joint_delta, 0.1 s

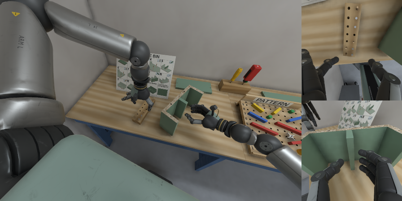R joints 39 52 -61 111 -24 4 143, 534 -22 112, 34 87 -35, 93 -36 1, 38, tips 0 -29 145, 23 25 147, 0 27 147, -23 26 147. L joints 125 42 -129 126 -69 11 -105, 435 242 149, 1 7 -100, -3 -100 -7, 75, tips 0 52 145, 23 -102 130, 0 -41 147, -23 -103 129. Torso joints 715. Base. Camera 123 32 636, 57 28 -77, 43 -90 0

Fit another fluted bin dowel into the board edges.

R497520508513498510507499t500501500i500500500m500500500r500500500 L496513496498500494516482t500491500i500499499m500512500r500500500 B500500500
